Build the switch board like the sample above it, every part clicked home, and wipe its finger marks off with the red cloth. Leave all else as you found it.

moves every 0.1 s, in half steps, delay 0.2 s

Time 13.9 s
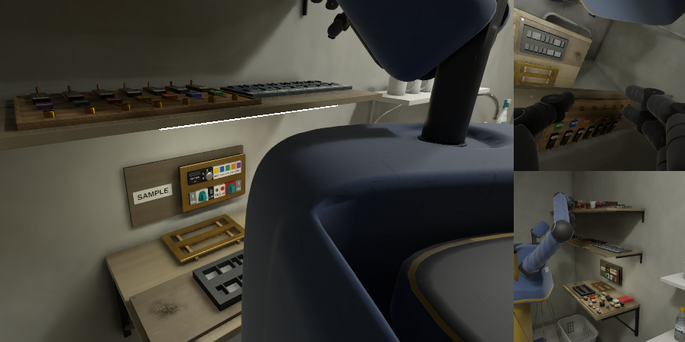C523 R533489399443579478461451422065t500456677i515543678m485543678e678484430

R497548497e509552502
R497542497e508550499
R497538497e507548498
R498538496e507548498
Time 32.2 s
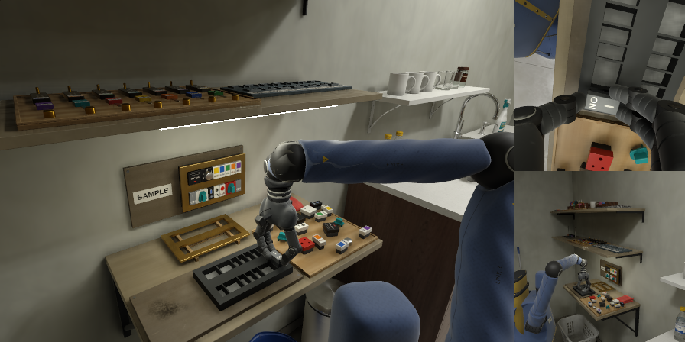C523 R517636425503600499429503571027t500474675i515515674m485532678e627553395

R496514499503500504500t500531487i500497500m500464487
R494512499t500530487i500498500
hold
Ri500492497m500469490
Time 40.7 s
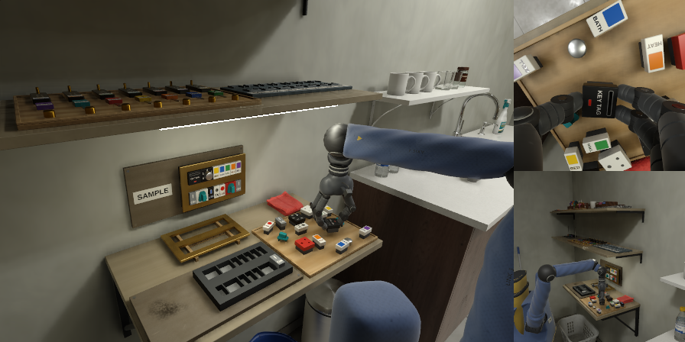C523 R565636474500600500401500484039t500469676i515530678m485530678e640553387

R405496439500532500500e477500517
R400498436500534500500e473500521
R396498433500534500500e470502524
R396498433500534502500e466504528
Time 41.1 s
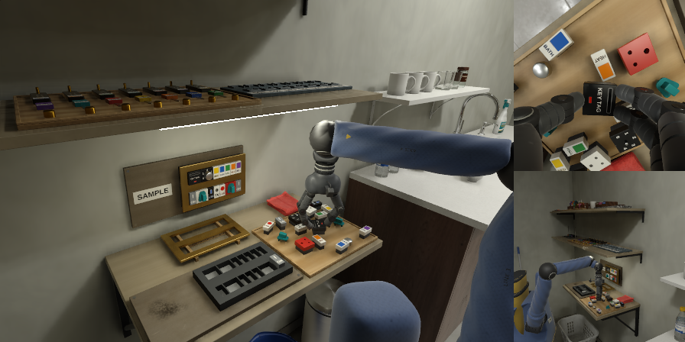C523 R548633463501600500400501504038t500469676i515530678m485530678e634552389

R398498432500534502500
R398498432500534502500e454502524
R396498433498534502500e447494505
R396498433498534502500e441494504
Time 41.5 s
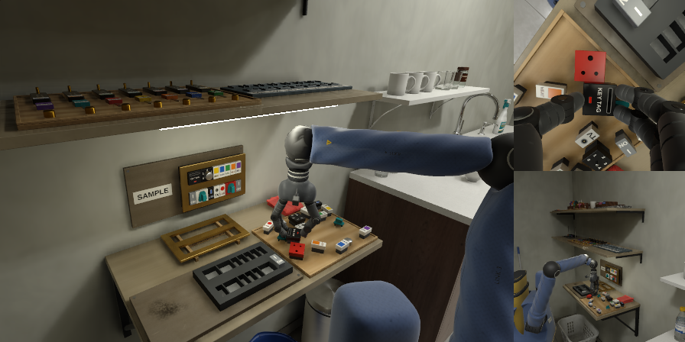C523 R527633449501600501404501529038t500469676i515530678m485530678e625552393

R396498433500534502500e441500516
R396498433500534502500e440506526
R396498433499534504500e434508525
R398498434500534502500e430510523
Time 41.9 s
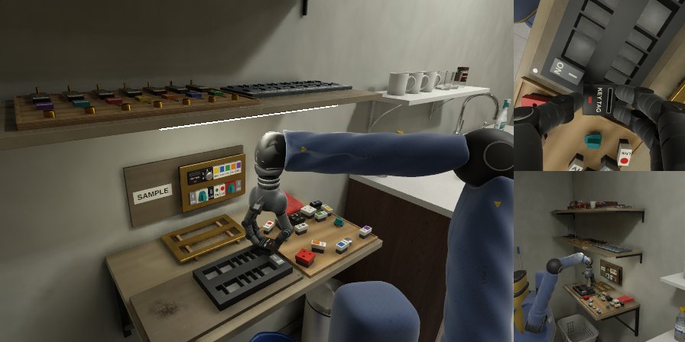C523 R505634436501600501415501552038t500469676i515530678m485530678e610551394

R405498439500532502500e429510519
R414498446498528502500e436510513
R430498454498522502500e446510511
R445498462500518502500e457508508
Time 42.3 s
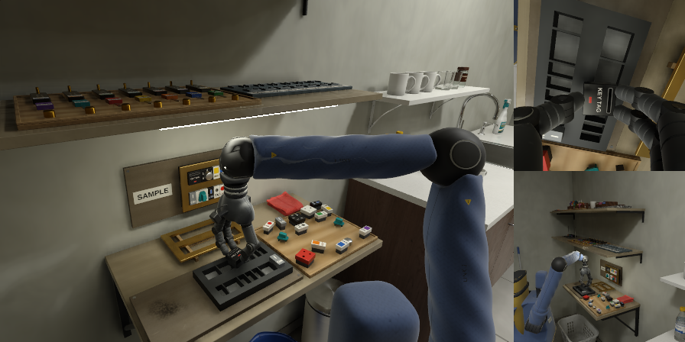C523 R485634422501600501430500571038t500469676i515530678m485530678e594552396

R463500475500512502500e473506508
R476502485500508502500
R487500492
hold
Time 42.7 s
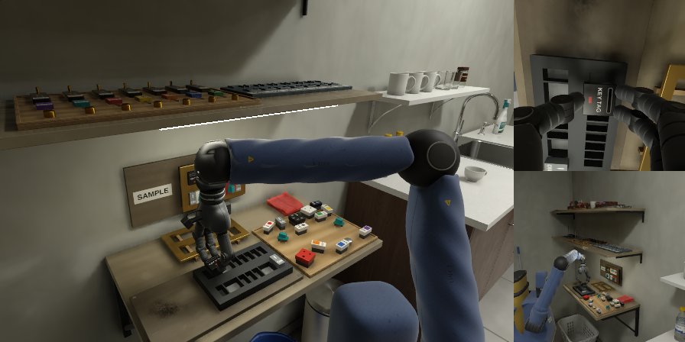C523 R474634416501600500439500579038t500469676i515530678m485530678e587553397

hold
hold
hold
hold
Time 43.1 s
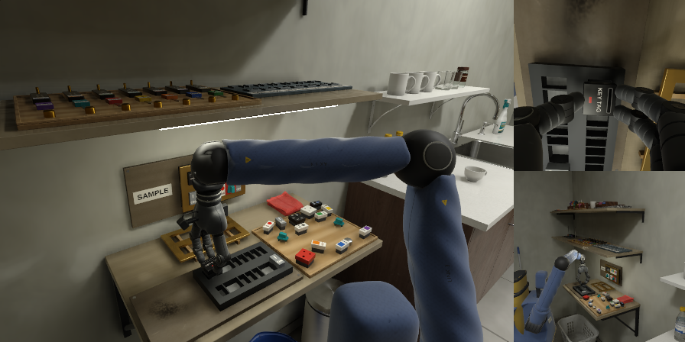C523 R473634415500600500439500580038t500469676i515530678m485530678e587553397

R500500498
hold
hold
hold
R500500500494500511500
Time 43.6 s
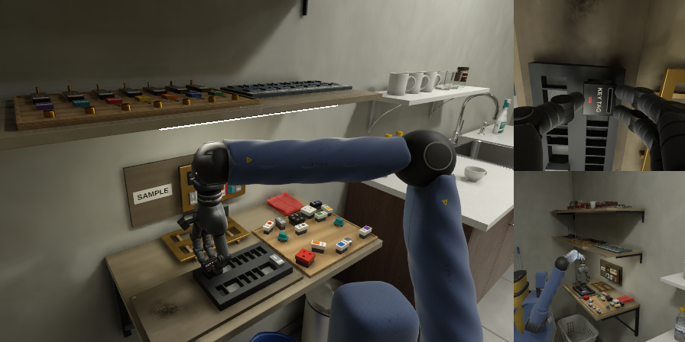C523 R473634415500600500439500580038t500469676i515530678m485530678e587553398

R502502500489500521500
R505504505490500517500
hold
R497498494
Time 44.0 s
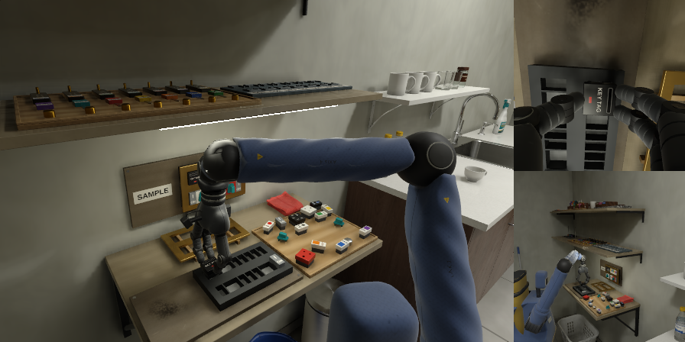C523 R474635416491600495440498580038t500469676i515530678m485530678e596559410

R497492495
hold
hold
R498498498
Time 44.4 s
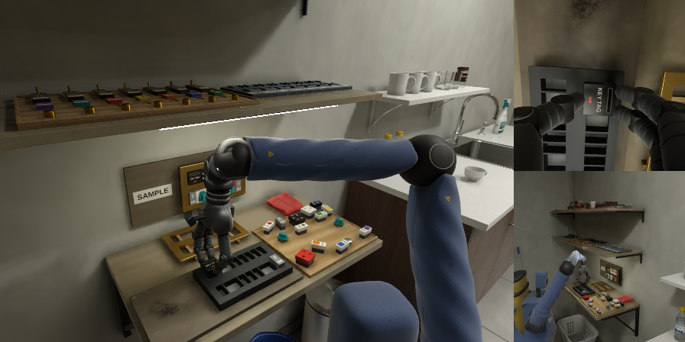C523 R474634415490599495439498580038t500469676i515530678m485530678e596559410

hold
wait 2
R498498500
R498500500
R498504498
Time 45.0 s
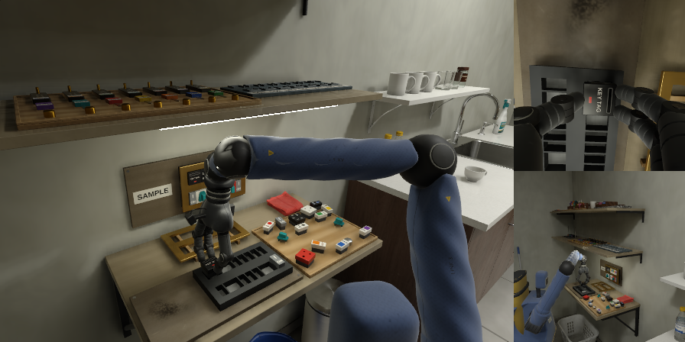C523 R474634415490599494439498580038t500469676i515530678m485530678e596559410

R498508498
R500508498
R500508498
R498506498
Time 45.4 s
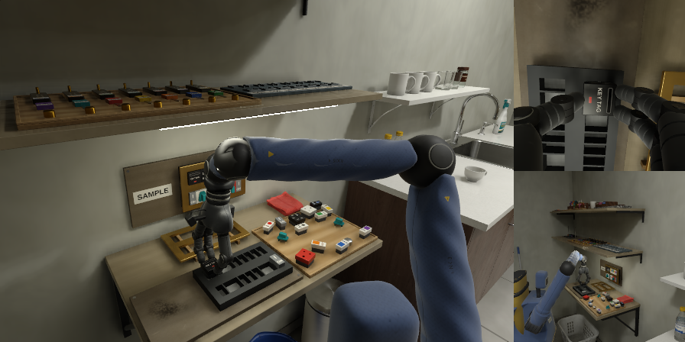C523 R474635416490599495439498580038t500469676i515530678m485530678e596559411

R498504498
hold
hold
hold
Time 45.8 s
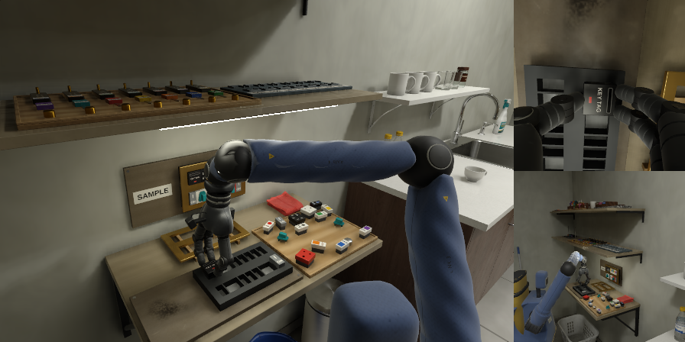C523 R474637416490599494439498580038t500469676i515530678m485530678e596560412

R497498495509500491500t500509498i500493499m500493499
R497498495515500482500t500501500i500499500m500499500
R495498493512500484500t500499500i500501500m500501500
R498496498t500497500i500503500m500502500e481484465
R502484502t500496500i500504500m500503500e499490478
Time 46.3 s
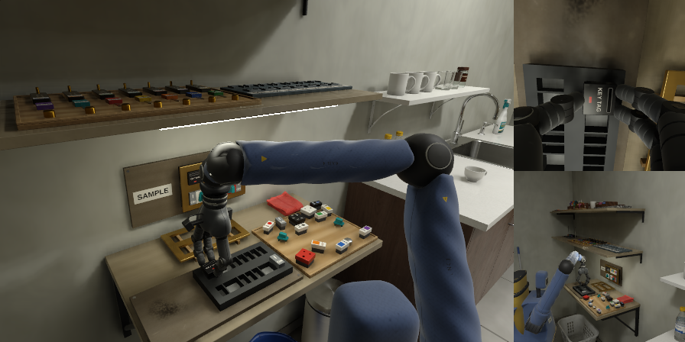C523 R473637415498600501439498579041t500468676i515531678m485532679e588555402

R500474500502500500500t500496500i500504500m500504500
R496472499504500503500
R492476503506500503500t500498500i500502500
R483484518507500505500
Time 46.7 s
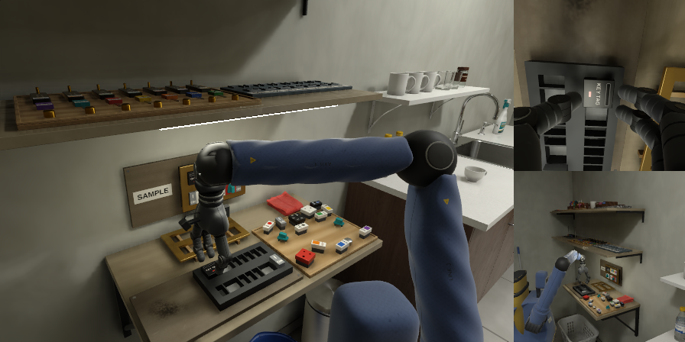C523 R473633416498600502439497579049t500464676i515535678m485535679e588553397

R474494529
R474502529504500503500
R479504521
R488504511
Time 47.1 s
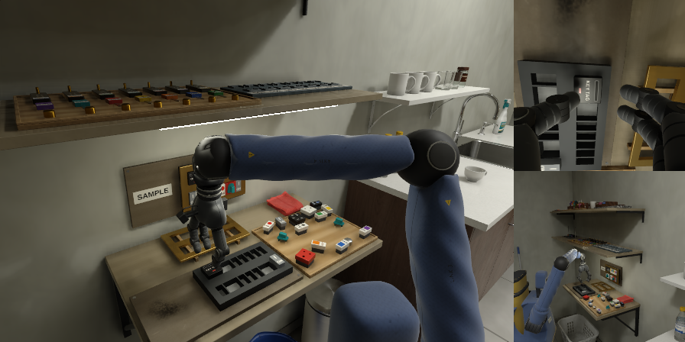C523 R470631420496600506439493579051t500463676i515536678m485536679e585553397

R496506501
R498508498
R498510498
R498514498e505504509
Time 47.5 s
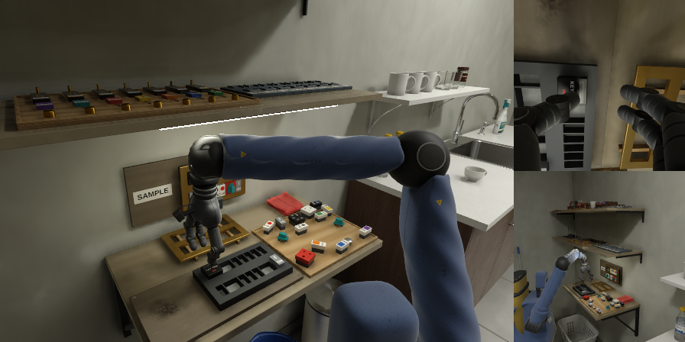C523 R468632423495600507439492579051t500463676i515536678m485536679e585554399

R498516500
R498516500
R496522501
R496528501t500498501
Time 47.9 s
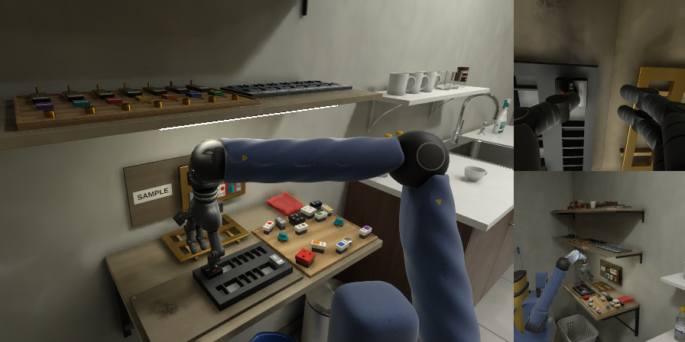C523 R468635423495600507439492579050t500463676i515536678m485536679e585555400

R494534503
hold
R494532503t500496504
hold
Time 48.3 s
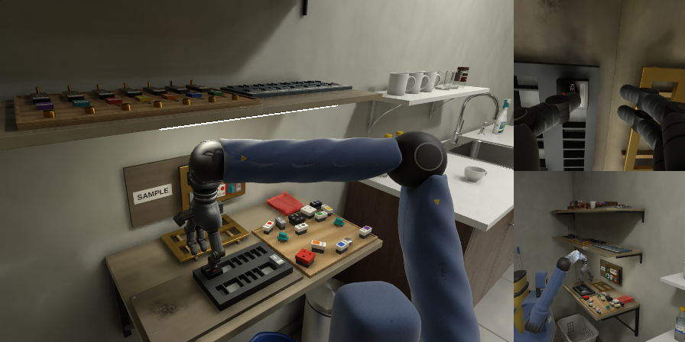C523 R468636423496600504439494579050t500464674i515536678m485536679e583555401

Rt500496504
R496528501t500495504
R496512499506500503500
R498496498502500500500t500494504
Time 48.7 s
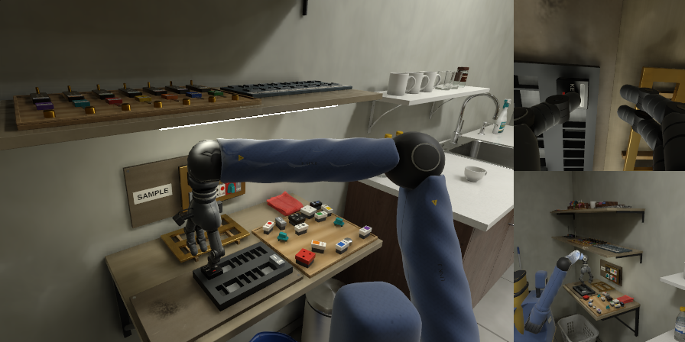C523 R468635423497600503439496579050t500464675i515536678m485536679e582555400

R503490496500498500500
R508486497500494500500
R522488503502482500500t500500499e524490489
R535494507502468500500t500503498e540488489
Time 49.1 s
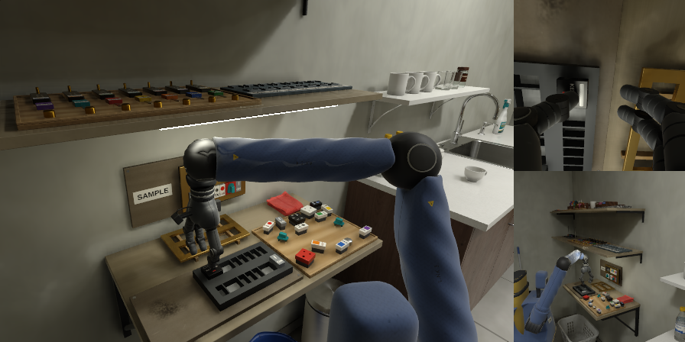C523 R468634423499600502438498578055t500459679i515536678m485536679e582554398

R557498514500450500500t500503498e560488492
R572498518500436500500e574486490
R582498521500428500500t500501499e579486480
R586498522500424498500
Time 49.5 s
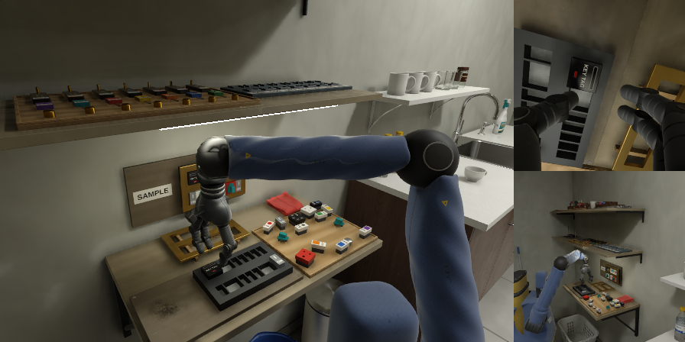C523 R478633426498600501418498557052t500462677i515536678m485536679e594551395

R586498522500420498500
R584498519500420498500
R584498521502422498500e565484452
R584498521502422498500e560484446
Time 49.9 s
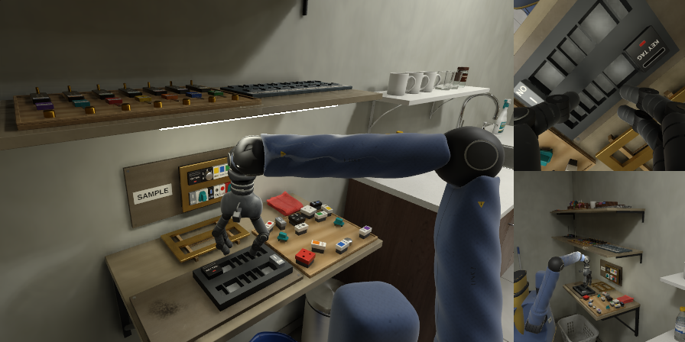C523 R496633430498600500400498503051t500462677i515536678m485536679e610549389

R586498520500422498500e554486443
R586500522500422498500
R582500521502424498500
R578498519502428498500e542498469
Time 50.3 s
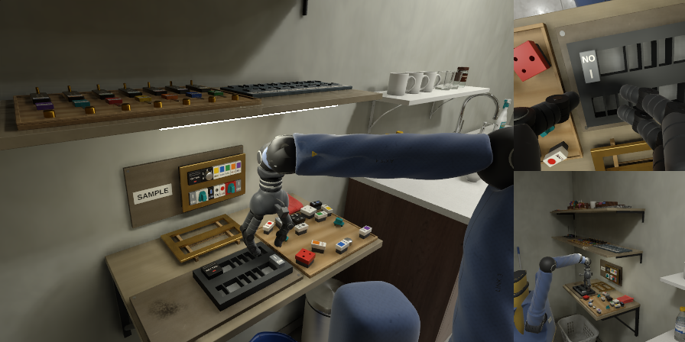C523 R515633436498600499415498447051t500462677i515536678m485536679e623546377

R576498518503430496500e543506494
R578500521503428496500e548512506
R578500521503428496500e550514507
R578498519502428498500e548514506
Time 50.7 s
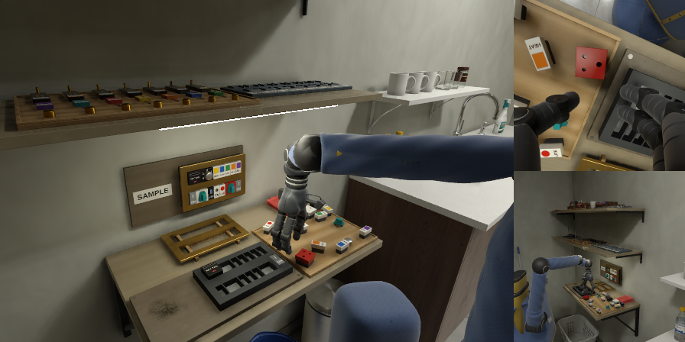C523 R532633440499600499454499411051t500462677i515536678m485536679e634547374

R578498519503428496500e548516506
R578498519503428496500e545516508
R574498518501430496500e543516508
R572498518501434496500e541516508
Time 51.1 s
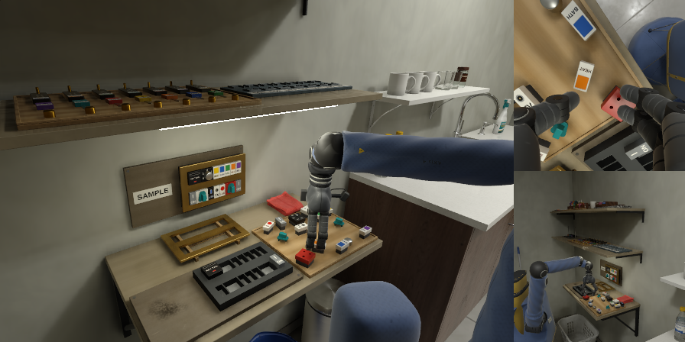C523 R550634445499600500507500400051t500462677i515536678m485536679e646551375

R564500517500440498500e537516507
R551498513500450498500e530514504
R539498509502464498500e522510505
R525498505503476496500e514508504
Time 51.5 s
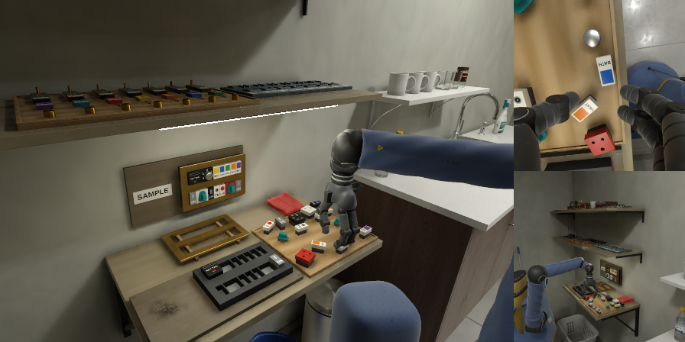C523 R565634449499600500551500414051t500462677i515536678m485536679e655555377

R516500502500484498500
R506500501500492498500
hold
hold
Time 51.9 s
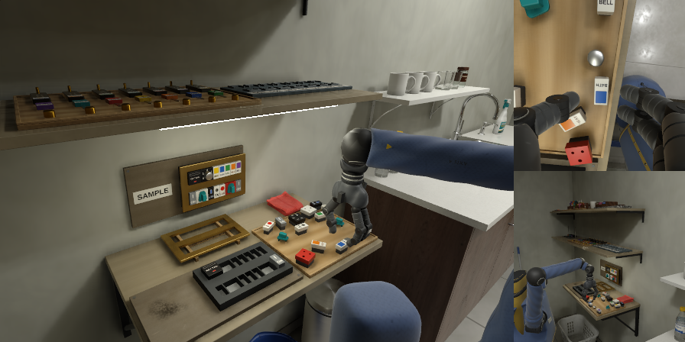C523 R570634451499600500565500424051t500462677i515536678m485536679e657556377

hold
R499512496t500506500i500494500m500493500
R497526495t500512500i500488500m500487500
R499534496t500512500i500488500m500487500
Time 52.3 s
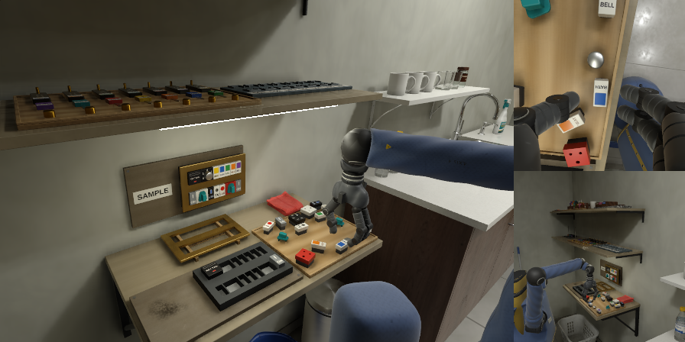C523 R570634451500600500565500424051t500462677i515536678m485536679e657556377

R499530496t500512500i500488500m500487500
R499520496t500504499i500496499m500496499
R496512497t500515494i500488496m500487495
Rt500503499i500498499m500497499
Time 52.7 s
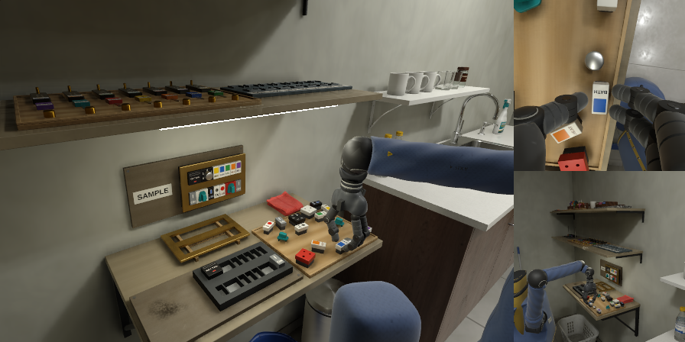C523 R570641450500600500565500424023t500477677i515523678m485521679e661559381

R498500498t500512496i500490497m500489497
Rt500523490i500481493m500480493
Rt500533483i500474489m500473488
Rt500531484i500476490m500475489
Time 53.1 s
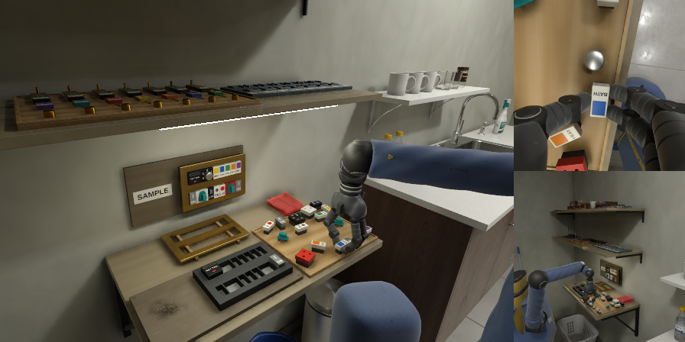C523 R570642450500600500565500424017t500480675i515520677m485518677e661559382

Rt500528486i500478491m500477490
Rt500526488i500479492m500478491
R498498498i500480492
R490490497500504500500t500525488m500479491
R479478493500512500500t500524489
R461464489500522500500i500481493m500480492
